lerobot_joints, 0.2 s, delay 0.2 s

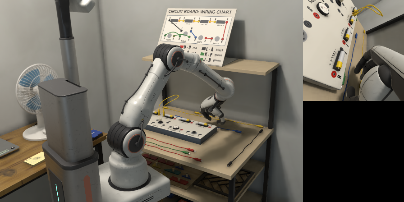R joints -2 33 93 43 52 -149, 728 151 785, 40 0 -92, 1 100 1, 25, tips 24 34 155, 24 99 156, 9 62 105, -14 57 94, -30 55 85. Torso joints 380. Camera -537 -967 1519, 56 75 -34, 79 -61 -5
{"j1.pos": -1.6, "j2.pos": 33.3, "j3.pos": 92.8, "j4.pos": 43.4, "j5.pos": 52.4, "j6.pos": -148.8, "grip.pos": 19, "thumb_x.pos": 23.7, "thumb_y.pos": 33.9, "thumb_z.pos": 155.0, "index_x.pos": 23.5, "index_y.pos": 99.1, "index_z.pos": 156.3, "middle_x.pos": 9.0, "middle_y.pos": 62.2, "middle_z.pos": 105.4, "ring_x.pos": -13.7, "ring_y.pos": 56.8, "ring_z.pos": 94.1, "little_x.pos": -29.8, "little_y.pos": 55.4, "little_z.pos": 84.5, "t1.pos": 379.8}

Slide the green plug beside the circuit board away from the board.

{"j1.pos": -1.5, "j2.pos": 33.6, "j3.pos": 93.2, "j4.pos": 44.4, "j5.pos": 52.2, "j6.pos": -149.8, "grip.pos": 19, "thumb_x.pos": 23.7, "thumb_y.pos": 33.8, "thumb_z.pos": 155.0, "index_x.pos": 24.0, "index_y.pos": 99.8, "index_z.pos": 156.3, "middle_x.pos": 9.0, "middle_y.pos": 62.2, "middle_z.pos": 105.2, "ring_x.pos": -13.8, "ring_y.pos": 56.9, "ring_z.pos": 93.7, "little_x.pos": -29.9, "little_y.pos": 55.6, "little_z.pos": 83.8, "t1.pos": 379.8}
